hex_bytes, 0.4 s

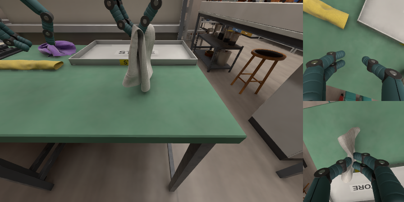R -34 42 270, 0 100 0, -99 0 12, 0, tips 0 -12 145, 12 6 145, -12 4 146. L -284 72 297, 0 99 16, 94 -6 35, 36, tips 0 27 145, 12 -26 147, -12 -26 147. Base. Head 0 43. Camera 184, 0 68 73, 100 0 0

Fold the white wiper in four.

81178D6A97FD7F774EFFF800800800800800800800800800800800800800800800B4D800800800800800800800800800800800800800800
